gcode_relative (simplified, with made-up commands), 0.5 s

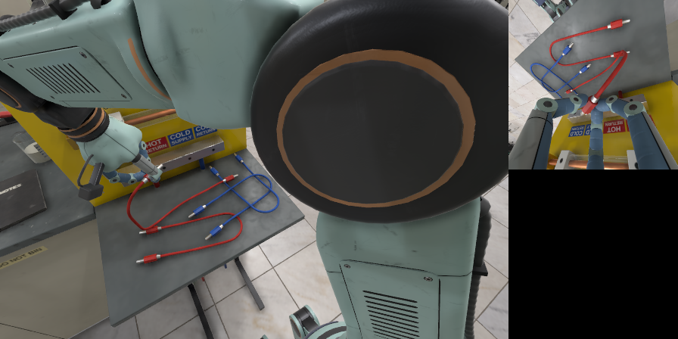R 423 193 1121, 12 -25 -96, 86 51 -2, 8, tips 0 -17 144, 6 8 141, -3 8 140. Base. Head -31 46. Camera 44 169 1462, 59 -36 -72, -52 -86 0

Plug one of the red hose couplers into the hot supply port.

G91 G1 X2.4 Y77.1 Z18.3 A-0.1 B0.7 C25.7 S43.8
